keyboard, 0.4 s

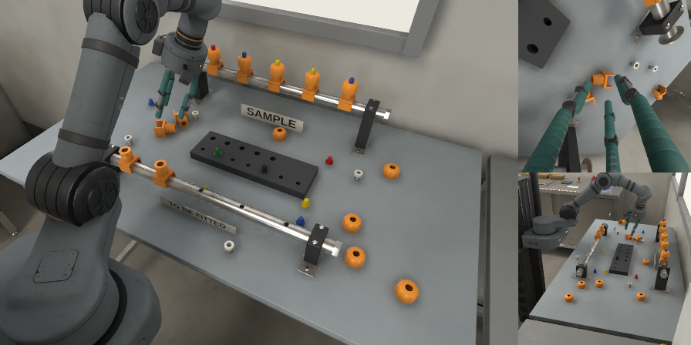R -241 519 750, -39 92 -3, -52 -25 -82, 55. Base. Camera 600, 0 71 70, 100 -1 0

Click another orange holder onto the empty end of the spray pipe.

> d7 r1 i3 q7 j3
